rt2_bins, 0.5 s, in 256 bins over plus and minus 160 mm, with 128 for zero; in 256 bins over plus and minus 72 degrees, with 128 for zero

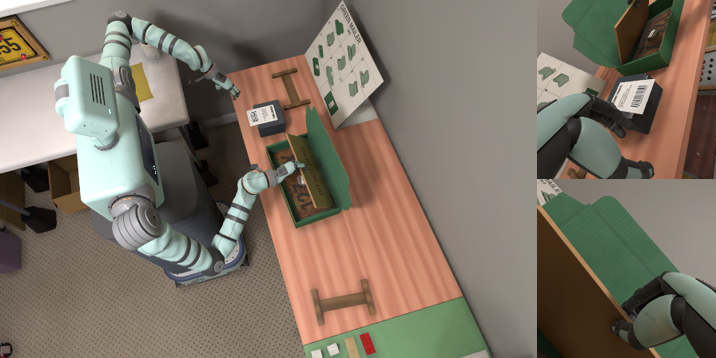R 537 -86 998, 69 6 -72, 71 7 70, 1, tips 13 35 103, 16 48 105, 4 48 104. L 361 313 992, 3 -2 -100, -81 58 -4, 41, tips 13 -12 104, 18 -66 105, 3 -66 105. Base. Camera 332 -596 2202, 6 39 -92, 96 -28 -5

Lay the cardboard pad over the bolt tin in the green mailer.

0 114 133 104 128 133 124 254 128 128 128 128 128 128 128 128 128 128 128 128 128 128 128 122 128 128 128 128 128 128 128 128 128 128 128 128
